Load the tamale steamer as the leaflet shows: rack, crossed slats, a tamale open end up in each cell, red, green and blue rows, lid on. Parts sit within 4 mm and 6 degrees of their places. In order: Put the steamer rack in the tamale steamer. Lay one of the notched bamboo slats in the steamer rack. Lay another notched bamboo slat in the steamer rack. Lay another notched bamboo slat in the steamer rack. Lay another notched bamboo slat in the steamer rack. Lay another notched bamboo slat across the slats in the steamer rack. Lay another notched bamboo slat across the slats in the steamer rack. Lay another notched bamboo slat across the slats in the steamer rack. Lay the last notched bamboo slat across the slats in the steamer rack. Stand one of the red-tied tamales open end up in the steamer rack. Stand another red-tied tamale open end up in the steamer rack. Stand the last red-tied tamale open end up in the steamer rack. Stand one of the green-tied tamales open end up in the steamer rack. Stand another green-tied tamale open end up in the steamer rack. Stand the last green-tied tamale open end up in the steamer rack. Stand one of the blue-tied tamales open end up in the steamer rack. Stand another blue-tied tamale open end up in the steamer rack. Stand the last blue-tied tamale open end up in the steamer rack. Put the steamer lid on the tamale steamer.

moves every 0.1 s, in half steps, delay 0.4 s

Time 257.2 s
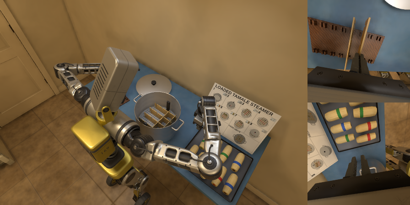C550 R563715380500600500434500425014e554667309 L421750489500600500563500422003e354684467

L570432447498496500500e560452539
L579446440498494500500e571442538
L584458437500494500500e583444536
L586466435500496500500e592444530
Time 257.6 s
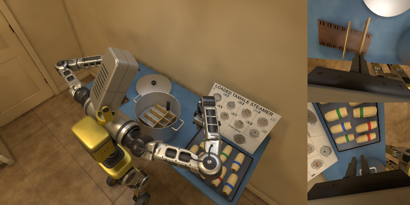C550 R563715380500600500434500425014e554667309 L429729483500600500566500425003e357681470

L588470434498496498500
L588470434498494498500
L588470434
L588470436500496500500e606452496
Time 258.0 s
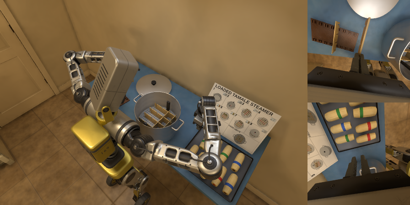C550 R563715380500600500434500425014e554667309 L446717470499600500568501427003e372670478

L588470436500494498500e604454485
L586470433500494498500e603460479
L588476434498496498500e602466471
L588486434498496500500
